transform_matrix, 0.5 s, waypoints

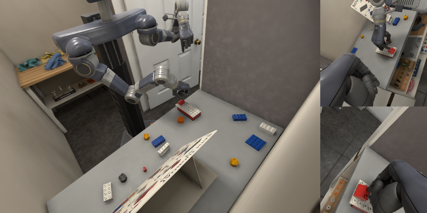R 421 110 81, 3 1 -100, 13 99 1, 0, tips 23 46 82, 17 50 125, 6 43 75, -10 40 67, -22 38 63. L 282 301 260, 1 0 -100, -77 64 0, 0, tips 21 -44 80, 17 -48 125, 6 -43 75, -10 -41 66, -23 -38 59. Base. Camera 876 -396 651, -59 44 -67, 69 72 -13
right matrix: -0.991 0.133 0.031 0.421 0.133 0.991 0.010 0.110 -0.029 0.014 -0.999 0.081; gripper: 0.000; thumb: 0.023 0.046 0.082; index: 0.017 0.050 0.125; middle: 0.006 0.043 0.075; ring: -0.010 0.040 0.067; little: -0.022 0.038 0.063
left matrix: -0.641 -0.767 0.005 0.282 -0.767 0.641 0.000 0.301 -0.004 -0.004 -1.000 0.260; gripper: 0.000; thumb: 0.021 -0.044 0.080; index: 0.017 -0.048 0.125; middle: 0.006 -0.043 0.075; ring: -0.010 -0.041 0.066; little: -0.023 -0.038 0.059
base: 0.000 0.000 0.000

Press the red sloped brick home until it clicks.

right matrix: -0.991 0.131 0.035 0.428 0.136 0.957 0.258 0.102 0.000 0.260 -0.966 0.078; thumb: 0.021 0.044 0.080; index: 0.018 0.046 0.124; middle: 0.006 0.043 0.074; little: -0.022 0.038 0.061
left thumb: 0.022 -0.045 0.081; ring: -0.010 -0.040 0.066
